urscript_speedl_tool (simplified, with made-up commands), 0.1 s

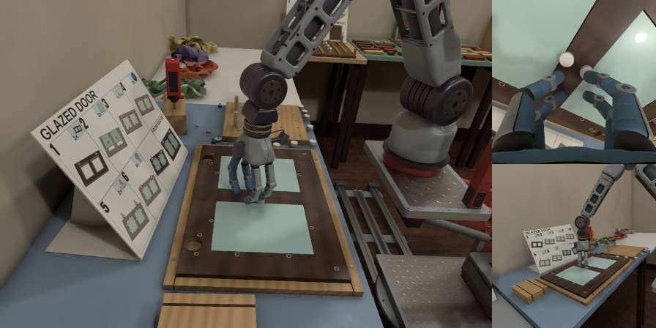R 34 491 674, -5 100 -4, 59 0 -81, 28, tips 19 -22 147, 18 22 145, -18 22 146, -18 -21 146. Base. Camera 1356, 3 53 85, 100 -5 0

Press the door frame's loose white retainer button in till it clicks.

speedl(in_tool([-0.002, -0.002, -0.011, 0.00, 0.00, 0.00]), a=5)
rq_move(198)
set_thumb([0.000, 0.000, 0.000])
set_index([0.000, 0.000, 0.000])
set_middle([0.000, 0.000, 0.000])
set_ring([0.000, 0.000, 0.000])
set_base([0.000, 0.000, 0.00])
